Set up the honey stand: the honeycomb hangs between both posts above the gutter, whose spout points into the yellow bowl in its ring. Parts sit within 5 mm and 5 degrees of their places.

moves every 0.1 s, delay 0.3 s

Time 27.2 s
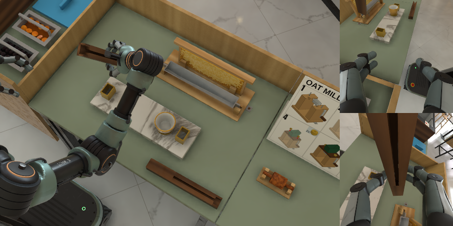C566 R446777420440564547524458588034t500475645i512526646m488526646e443775333 L369792407576562480472504404086t500552645i512449647m488450647e260775375

R489510490489510521500
R492522492491507516500
R496524495495504510500
R498519497
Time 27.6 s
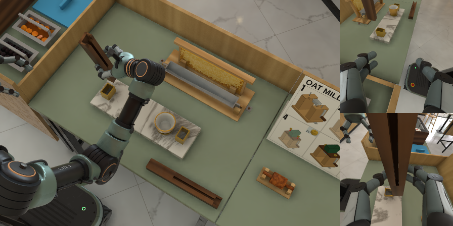C566 R441775416428550549550488586034t500475645i512526646m488526646e444778327 L369792407576562480472504404086t500552645i512449647m488450647e260775375

R499511499
hold
R500499499
hold
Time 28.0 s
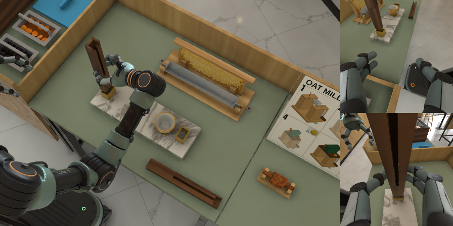C566 R439784414425544549555500584034t500475645i512526646m488526646e441782322 L369792407576562480472504404086t500552645i512449647m488450647e260775375

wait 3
R501501498
R502503497501499500500
R502503497
hold
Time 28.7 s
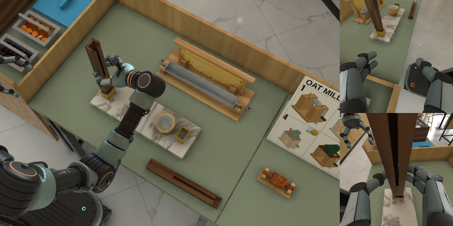C566 R439785414425544549555500584034t500475645i512526646m488526646e441782322 L369792407576562480472504404086t500552645i512449647m488450647e260775375

R500501498
R500502498
R500503499
R500503499
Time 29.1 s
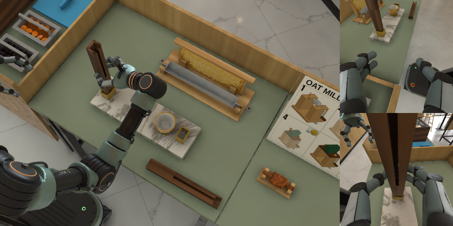C566 R440786414424544549554499584034t500475645i512526646m488526646e441782321 L369792407576562480472504404086t500552645i512449647m488450647e260775375

R499504499
R499503499
hold
hold
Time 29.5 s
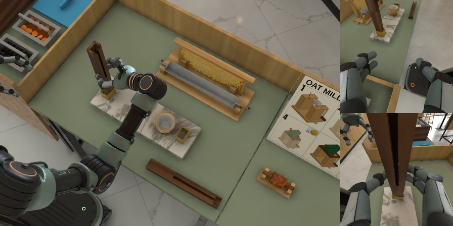C566 R440788413425544549554499584034t500475645i512526646m488526646e441782321 L369792407576562480472504404086t500552645i512449647m488450647e260775375

R500499499
hold
R500500499
R500506498
R499512498
R499515499
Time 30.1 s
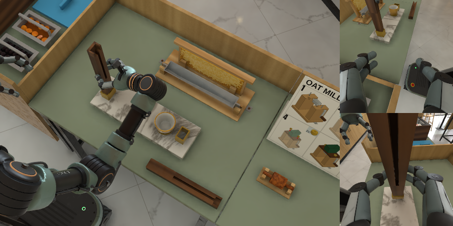C566 R440789414425544549554499584034t500475645i512526646m488526646e441782321 L369792407576562480472504404086t500552645i512449647m488450647e260775375

R500515499
R500511499
R500507499
R500504499
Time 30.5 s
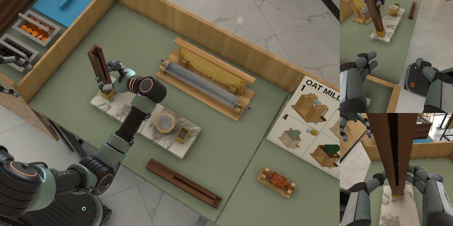C566 R440794413424544549554499584034t500475645i512526646m488526646e440783320 L369792407576562480472504404086t500552645i512449647m488450647e260775375

R500502499t500519493i500483495m500483495
Rt500507499i500494499m500494499
Rt500499500i500501500m500501500
Rt500498500i500502500m500502500
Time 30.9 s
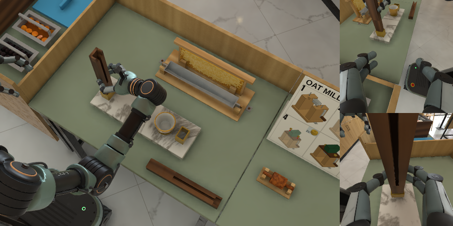C566 R440797413424544549554499584034t500475645i512526646m488526646e440783320 L369792407576562480472504404086t500552645i512449647m488450647e260775375

Rt500497500i500503500m500503500
Rt500496500i500504500m500504500
Rt500494500i500505500m500505500
Rt500496500i500503500m500503500
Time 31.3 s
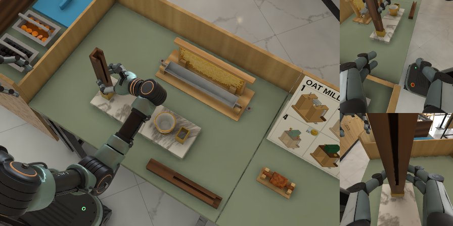C566 R440798414425544549554499584039t500472645i512528647m488528647e440783320 L369792407576562480472504404086t500552645i512449647m488450647e260775375

Rm500502500
Rt500499500
hold
hold
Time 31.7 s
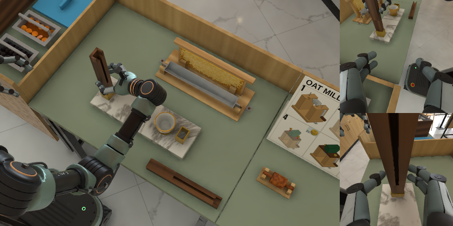C566 R440798413425544549554499584048t500467645i512532647m488532647e439783320 L369792407576562480472504404086t500552645i512449647m488450647e260775375

R505493495
R512487490t500497500i500503500m500503500
R521482483499500499500
R530482475t500497500i500504500m500503500
R538490466498499497500t500498500m500502500
R542500458497498495500
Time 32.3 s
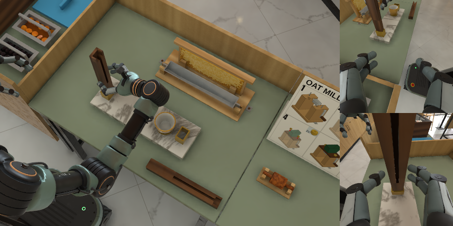C566 R443795411425544549554499584051t500466645i512533647m488533647e442783319 L369792407576562480472504404086t500552645i512449647m488450647e260775375

R543509455496497494500
R541514455496497494500
R539517455495498494500
R538518454495499494500
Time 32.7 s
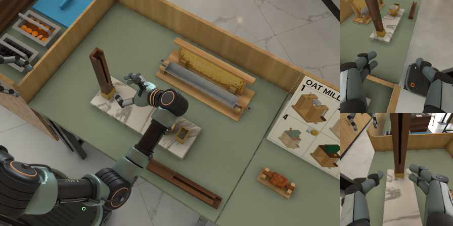C566 R460792396427550546552499585055t500463645i512536647m488535647e454779309 L369792407576562480472504404086t500552645i512449647m488450647e260775375

R537519454495499494500
R537519453495499493500
R537519453495499493500
R536518453496499493500
